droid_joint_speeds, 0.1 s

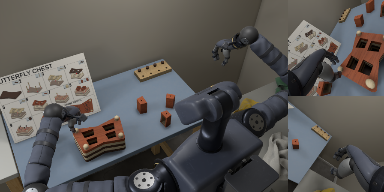R joints 125 94 -92 117 85 -88 27, 417 -450 253, 0 0 -100, 100 -9 0, 32, tips 15 23 124, 23 70 126, 6 71 125, -10 40 66, -22 39 60. L joints 81 60 -74 100 91 -61 -7, 562 238 116, 0 -1 -100, -71 71 0, 30, tips 15 -25 124, 24 -69 125, 7 -70 125, -10 -41 58, -22 -40 54. Torso joints 669. Base. Camera -297 500 1147, 57 -42 -71, -58 -81 1

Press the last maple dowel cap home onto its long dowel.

[0.00, 0.00, 0.00, 0.00, 0.00, 0.00, 0.00, 0.66, 0.000, 0.000, 0.000, 0.000, 0.000, 0.000, 0.000, 0.000, 0.000, 0.000, 0.000, 0.000, 0.000, 0.000, 0.000, 0.05, -0.24, -0.03, -0.17, -0.11, -0.06, 0.06, 0.67, 0.000, 0.000, 0.000, 0.000, 0.000, 0.000, 0.000, 0.000, 0.000, 0.000, 0.000, 0.000, 0.004, 0.004, 0.019, 0.000, 0.000, 0.000, 0.00]
